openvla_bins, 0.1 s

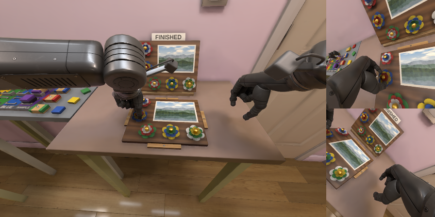R 221 0 334, 2 73 68, -19 -67 72, 25, tips 15 19 124, 15 75 126, 6 43 74, -10 40 66, -21 39 60. L -89 12 405, 5 77 64, 45 55 -70, 15, tips 15 -25 124, 15 -68 125, 6 -43 74, -10 -40 66, -21 -40 59. Base. Head 3 26. Camera 1171, -2 -73 -68

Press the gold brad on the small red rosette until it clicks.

128 128 128 128 128 128 67 128 128 128 128 128 128 128 128 128 128 128 128 128 128 128 128 128 128 128 126 126 43 128 128 128 128 128 128 128 128 128 128 128 128 128 128 128 128 128 128 128 128
